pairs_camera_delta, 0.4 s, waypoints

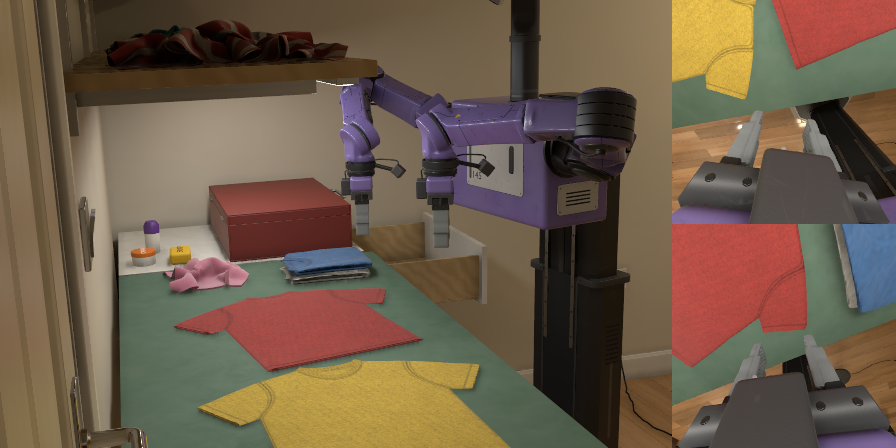R 61 7 1980, 4 97 23, 2 -23 97, 51. L 203 25 1648, 5 97 22, 14 -22 96, 54. Base. Camera 1398, -4 -97 -22

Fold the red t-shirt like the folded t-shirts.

R: position x=+22 y=+64 z=+22 rotation rx=+0.1 ry=+4.0 rz=+1.1 grip=-11 | L: position x=-33 y=+74 z=+52 rotation rx=-0.6 ry=-19.1 rz=-3.8 grip=-8 | base forward=+0 left=+0 turn_left=+0.0
